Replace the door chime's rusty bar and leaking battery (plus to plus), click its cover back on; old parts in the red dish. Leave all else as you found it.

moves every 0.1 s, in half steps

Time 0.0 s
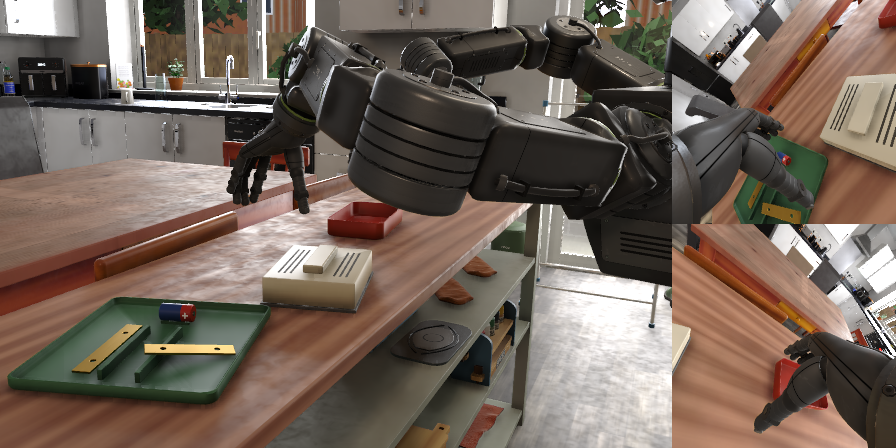C514 R516548547500600500423500564081t513490603i518589604m503590605r489590602l476588586e605495561 L479549460500600500577500436080t513510603i518411604m503410605r489410602l476412586e516519373

R504498501 L502498500
Rt506503501i500503499m500501500
Rt531522501i501508497m500508499r500503499
Rt549548489i503521488m500521494r499511496l498504498 L504498501
Rt544570472i504527481m500528489r497524487l495508494
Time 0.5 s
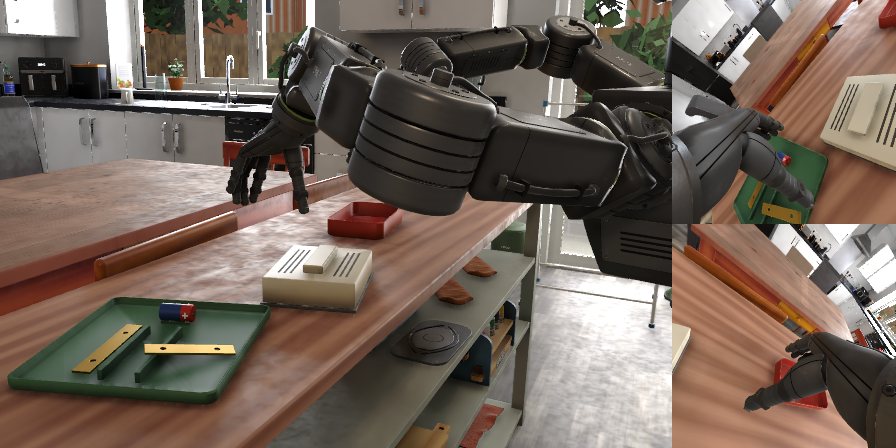C514 R516547547500600500423500564078t541507604i519597601m503598604r489593601l476588585e605495561 L479549460500600500577500436080t513510603i518411604m503410605r489410602l476412586e516518373

Rt512576460i504524481m500526486r496526483l492513488
Rt490556468i502514486m500519486r497519486l492512488
Rt483531481i501503497m500508493r499507493l495507493
Rt489510494i501500500m501501499
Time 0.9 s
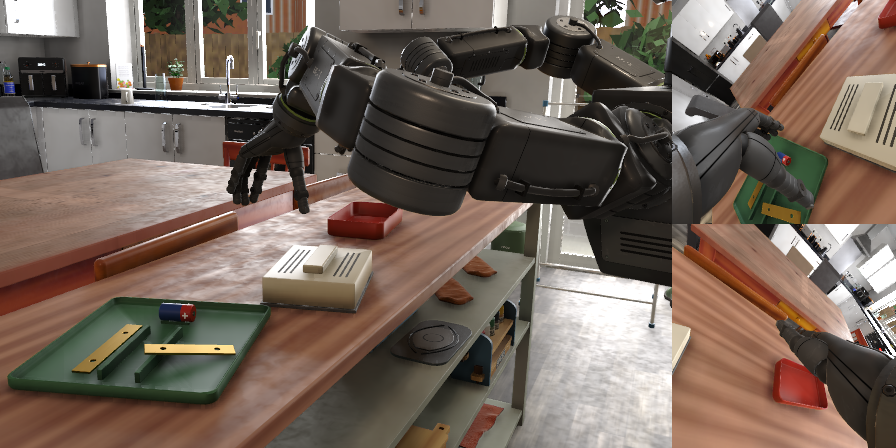C514 R516547547500600500423500564027t554582565i522619584m503626589r486619585l468599576e605495561 L479549460500600500577500436080t513510603i518411604m503410605r489410602l476412586e516518373

Rt494499505i501492507m501474515r500489509l499499501
Rt492491511i502484513m501429510r503450516l502479511
Rt486485514i501477516m501412475r505418493l509444504
Rt481483513i501483511m500435452r505426458l513434477
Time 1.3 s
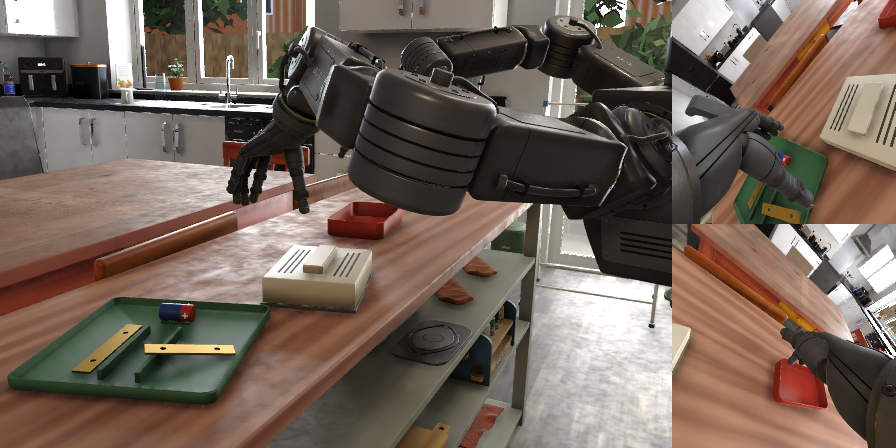C514 R516547547500600500423500564000t543577574i524605596m504559600r489571601l471577588e605495561 L479549460500600500577500436080t513510603i518411604m503410605r489410602l476412586e516518373

Rt485489505i500489506m500474455r503460448l510455459
Rt490496502i500494502l506484466
Rt496498499i500497501m500501494l503500484
Rt499498500m500501497l501501495
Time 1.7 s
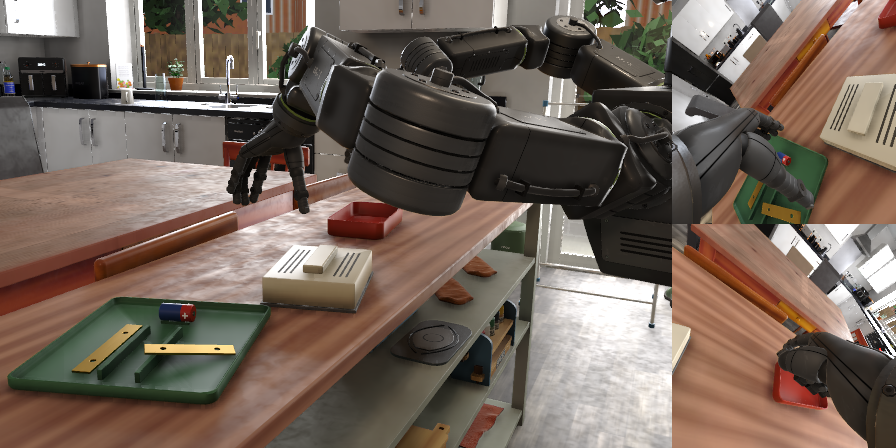C514 R516547547500600500423500564000t528567580i524592602m504533555r492531550l481531549e605495561 L479549460500600500577500436080t513510603i518411604m503410605r489410602l476412586e516518373

Rt500498500
Li501500500r500509501l500502501
Rl500500499 Lm501500500r500536496l502520506
Li502500500m502500500r502554473l505545497
